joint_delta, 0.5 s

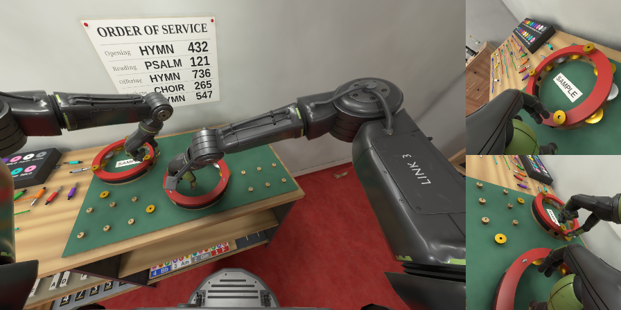R joints 104 4 -108 101 71 -42 50, 394 157 86, 0 1 -100, 49 87 0, 44, tips 15 17 125, 24 76 125, 7 76 125, -10 40 66, -21 39 60. L joints 109 37 -122 87 87 -102 146, 505 320 94, 0 -1 -100, 19 -98 1, 38, tips 15 -20 124, 24 -73 125, 6 -73 125, -10 -40 66, -21 -39 59. Torso joints 345. Base. Head 0 46. Camera 104 2 515, 70 0 -72, 0 -100 0

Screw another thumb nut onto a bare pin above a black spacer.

R500499500500500499501500t500501500i500501500m500500500r500500500l500500500 L499503502502497500497501t500501500i499500500m500500500r500500500l500500500 B500500525
